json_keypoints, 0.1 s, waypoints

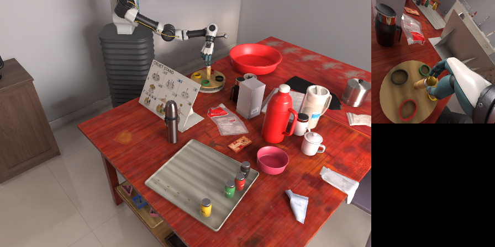R 600 -298 172, 0 0 -100, -26 -96 0, 29, tips 13 24 124, 24 68 125, 6 68 125, -10 43 55, -22 42 51. Base. Camera 538 -2105 1124, -4 77 -64, 100 5 0
{"arm": {"points": [599.6, -297.8, 291.5, 606.1, -274.1, 171.5, 593.1, -321.7, 171.6], "thumb": [12.7, 23.8, 123.9], "index": [23.9, 67.8, 124.8], "middle": [6.0, 68.3, 125.1], "ring": [-10.0, 43.3, 55.5], "little": [-21.7, 41.5, 50.7]}, "base": [0.0, 0.0, 0.000]}

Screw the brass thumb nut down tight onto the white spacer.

{"arm": {"points": [598.1, -298.0, 292.7, 595.0, -272.3, 172.7, 601.4, -323.8, 172.7], "thumb": [12.8, 22.3, 123.9], "index": [23.9, 69.5, 124.8], "middle": [6.0, 70.2, 125.1], "ring": [-10.3, 42.7, 55.5], "little": [-21.2, 41.1, 51.5]}, "base": [0.1, 0.3, 0.000]}
